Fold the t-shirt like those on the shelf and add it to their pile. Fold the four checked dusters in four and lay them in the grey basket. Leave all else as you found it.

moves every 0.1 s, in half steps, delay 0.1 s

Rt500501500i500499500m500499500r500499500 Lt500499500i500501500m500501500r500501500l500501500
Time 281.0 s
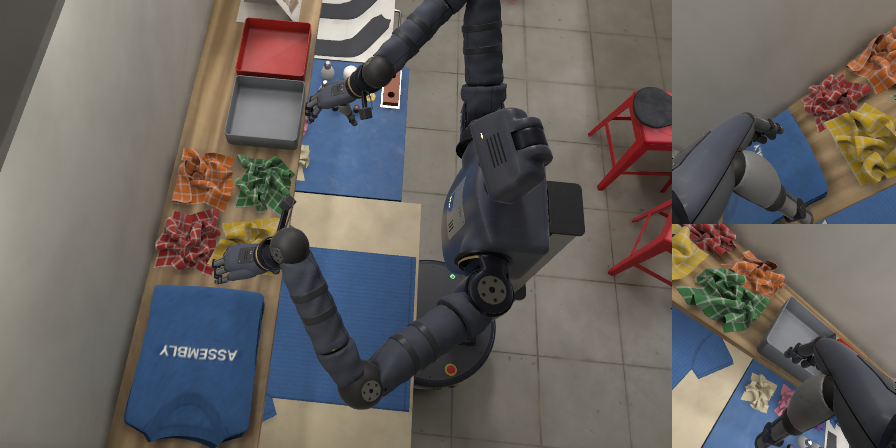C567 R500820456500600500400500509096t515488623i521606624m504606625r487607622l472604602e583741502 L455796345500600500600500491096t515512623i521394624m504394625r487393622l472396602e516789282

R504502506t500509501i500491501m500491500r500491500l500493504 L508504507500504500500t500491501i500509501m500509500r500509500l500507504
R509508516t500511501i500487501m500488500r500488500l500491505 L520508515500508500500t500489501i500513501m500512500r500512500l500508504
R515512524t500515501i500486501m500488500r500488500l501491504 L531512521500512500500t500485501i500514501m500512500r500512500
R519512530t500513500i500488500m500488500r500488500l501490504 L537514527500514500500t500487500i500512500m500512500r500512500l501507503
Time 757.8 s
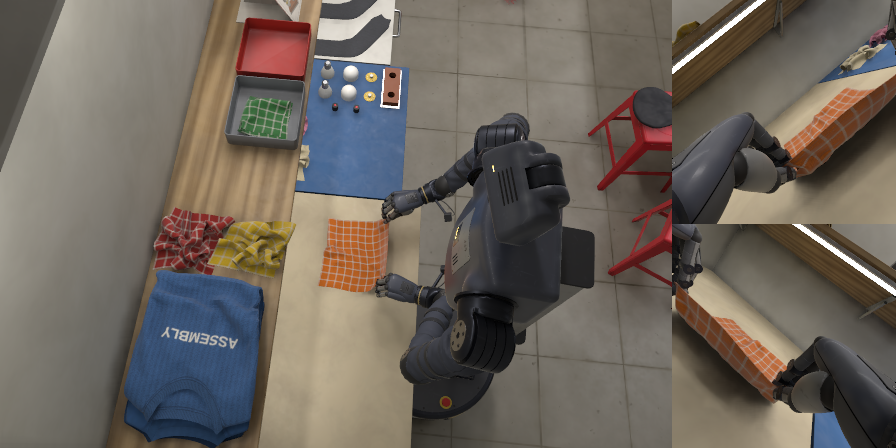C567 R548935436447583483421444475000t514542625i521552626m504548626r488547621l472549610e626839463 L541935379448583520577556469000t513463626i519451625m505453624r487453622l473451609e556862304

Re524512466
Re520510471
hold
hold
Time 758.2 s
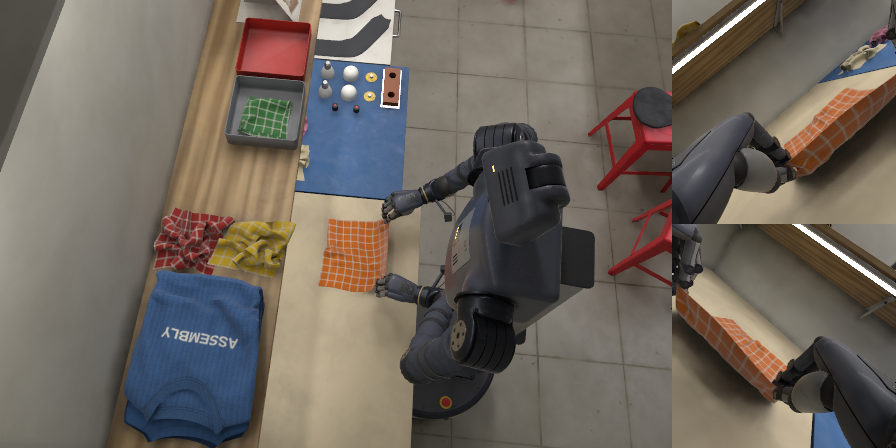C567 R548935436447583483421444475000t514542625i521552626m504548626r488547621l472549610e632842456 L541935379448583520577556469000t513463626i519451625m505453624r487453622l473451609e556862304

hold
R487488502 L487488500
R473476504501500498500 L474476502
R465466505501498498500 L463468504499500497500
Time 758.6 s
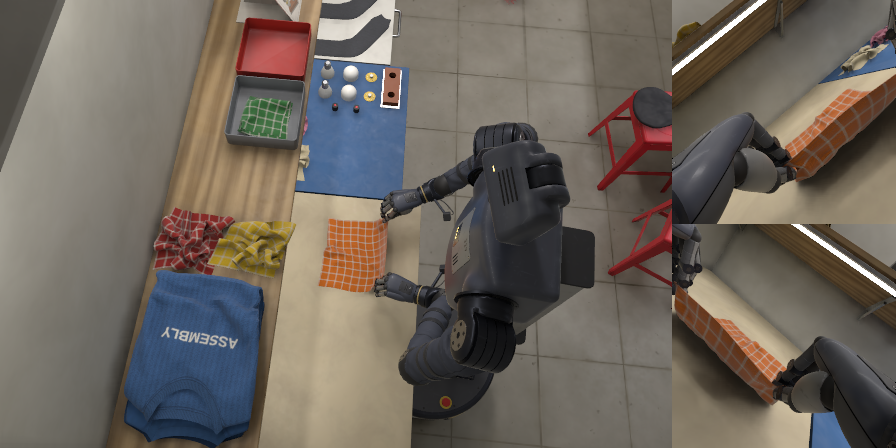C567 R546933436447583483421444475000t514542625i521552626m504548626r488547621l472549610e632842456 L540933379448583520577556469000t513463626i519451625m505453624r487453622l473451609e555861303

R460462505501498498500 L458462505499500496500
R454458505501498496500 L454458503e453484482
R452454505501496496500 L452456505499500497500
R452452505501496496500 L452454505498500495500
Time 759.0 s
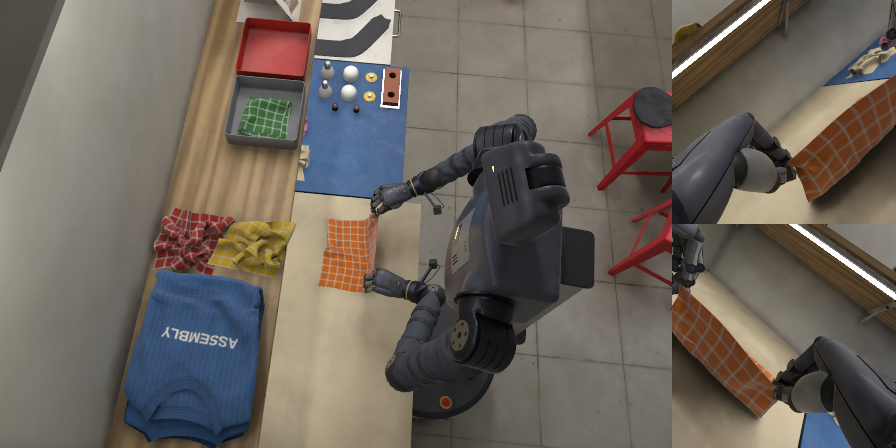C567 R537925437450585483420447473000t514542625i521552626m504548626r488547621l472549610e631838461 L530925380450584520578554469000t513463626i519451625m505453624r487453622l473451609e546859299

R451454507501498496500 L452452505
R447450505501498496500 L449450506499500496500
R447446505499496496500 L446448505499500496500e455474483
R445444507499496496500 L443444506501502496500e451470483
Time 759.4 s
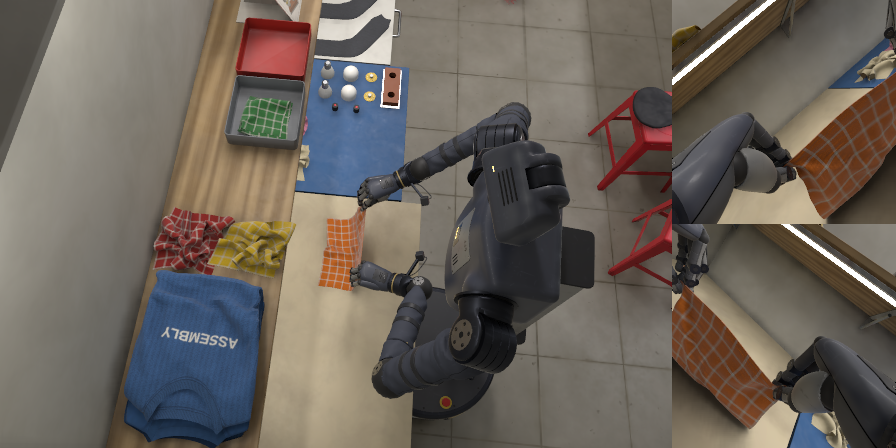C567 R526914438453586483419450471000t514542625i521552626m504548626r488547621l472549610e627835468 L519914382453586519581550469000t513463626i519451625m505453624r487453622l473451609e538855295

R442442508500496494500 L441442505502502494500e454468480
R440440507498496493500 L441440505503502492500e456466481
R443442506498496493500 L443442506503502492500
R447448505498496493500 L448448503500502494500
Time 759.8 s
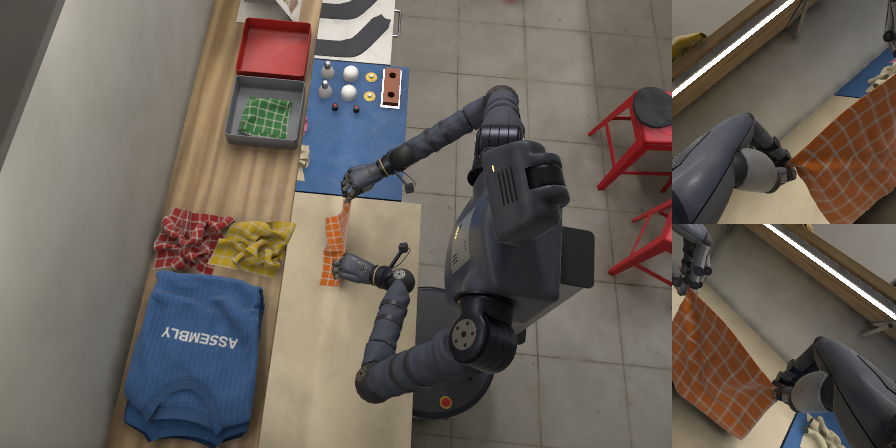C567 R513901440458588481417453469000t514542625i521552626m504548626r488547621l472549610e617828478 L507901383458588520582547468000t513463626i519451625m505453624r487453622l473451609e527848291

R452452505500496494500 L454454503500502494500
R458458505500496494500 L456460504500502494500
R461464504499496496500 L460464505e470472496
R463468504501498496500 L463466504499500496500
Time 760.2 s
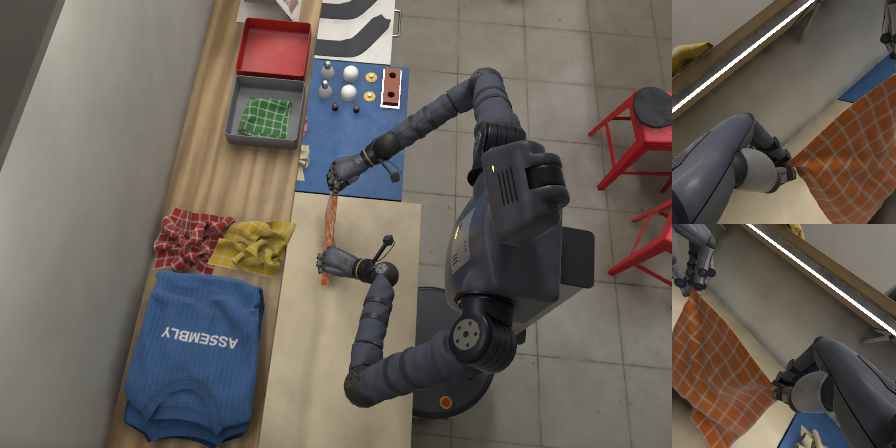C567 R503891441463590479416458466000t514542625i521552626m504548626r488547621l472549610e605820486 L496891384463590521584542467000t513463626i519451625m505453625r487453622l473451609e520841288

R465468505502498494500 L463468502500500494500
R467470504500498494500 L468472502500500494500
R471474505 L470476500499500496500
R476480502501498496500 L476480502
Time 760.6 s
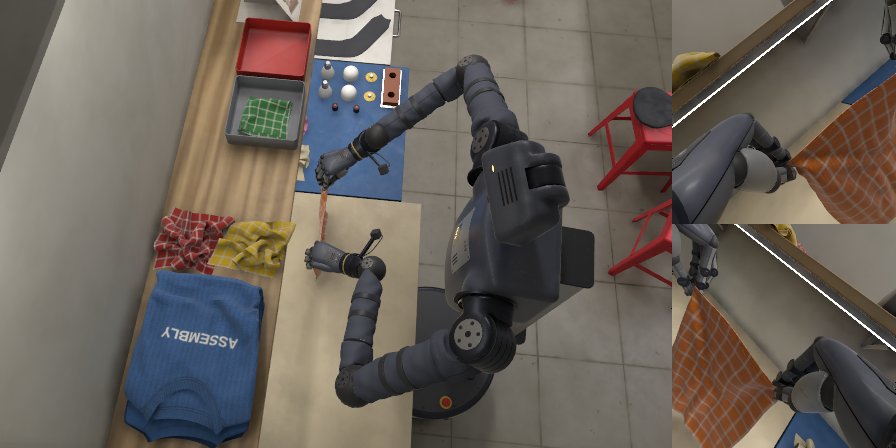C567 R495885442467592479415461465000t514542625i521552626m504548626r488547621l472549610e595812490 L489885385466592520586539466000t513463626i519451625m505453625r487453622l473451609e515836288

R482486502 L482484502499500497500
R490490503501500498500 L491492501
hold
hold
